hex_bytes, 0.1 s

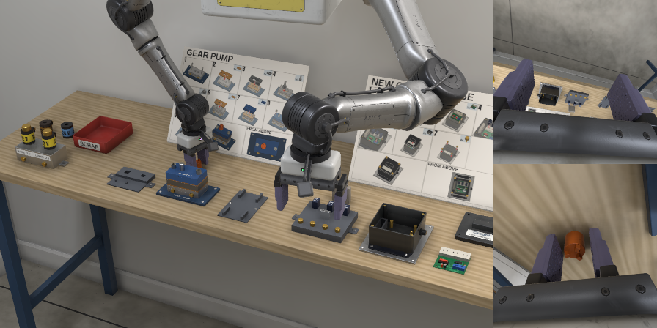R -197 1185 2034, 0 100 0, -71 0 -71, 36. L 80 792 1194, 0 100 0, -94 0 34, 94. Base. Camera 1206, -2 51 86, 100 4 0

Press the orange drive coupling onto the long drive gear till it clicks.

8018008078008008009DF800800800800800800000800800800
